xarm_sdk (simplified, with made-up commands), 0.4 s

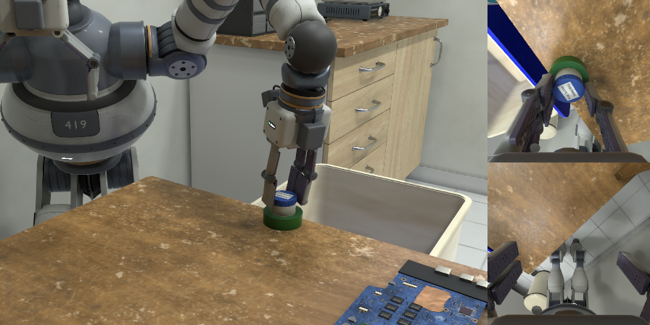R 406 -5 950, 0 0 -100, 0 -100 0, 120. L 450 338 803, -20 -7 -98, 31 -95 0, 41. Camera 1185 120 1129, -92 19 -34, 20 98 1
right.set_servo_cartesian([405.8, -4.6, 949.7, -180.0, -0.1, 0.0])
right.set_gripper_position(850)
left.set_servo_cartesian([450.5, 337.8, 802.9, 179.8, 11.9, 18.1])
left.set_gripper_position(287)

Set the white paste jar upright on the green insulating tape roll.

right.set_servo_cartesian([405.9, -4.6, 949.7, -180.0, -0.1, 0.0])
left.set_servo_cartesian([450.5, 337.8, 801.9, 179.9, 12.0, 18.1])
left.set_gripper_position(437)
